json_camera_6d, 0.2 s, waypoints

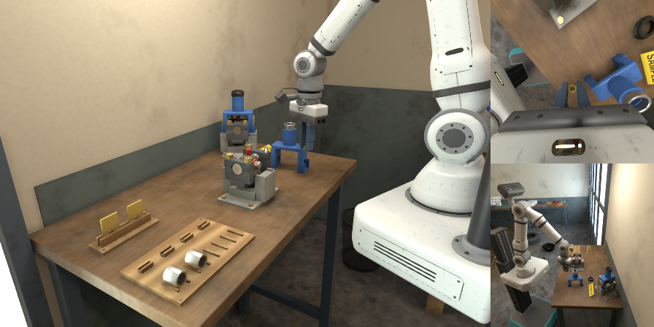R 174 -52 969, 2 93 36, -50 -30 81, 16. Base. Camera 407, -2 -93 -36
{"arm": {"position": [0.174, -0.052, 0.969], "rotation": [-0.864, 0.199, -0.462, -0.503, -0.300, 0.811], "gripper": 0.016}, "base": [0.000, 0.000, 0.000]}

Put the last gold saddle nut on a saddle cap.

{"arm": {"position": [0.148, -0.060, 0.948], "rotation": [-0.571, 0.300, -0.764, -0.821, -0.188, 0.540], "gripper": 0.000}, "base": [0.000, 0.000, 0.000]}
